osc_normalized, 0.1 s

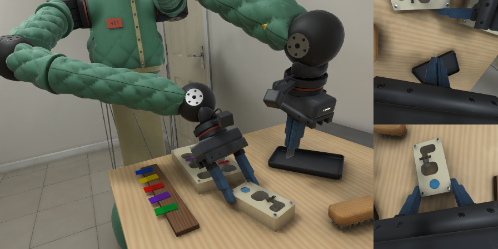R 978 136 24, 57 22 -79, 36 -93 0, 60. L 972 257 102, -24 5 -97, -96 -12 24, 1. Camera 1385 -62 328, -92 22 -33, 26 96 -10

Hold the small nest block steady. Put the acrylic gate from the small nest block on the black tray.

[-0.001, 0.001, 0.002, 0.000, 0.000, 0.000, 0.04, -0.046, 0.070, -0.001, 0.001, 0.075, -0.075, 1.00]
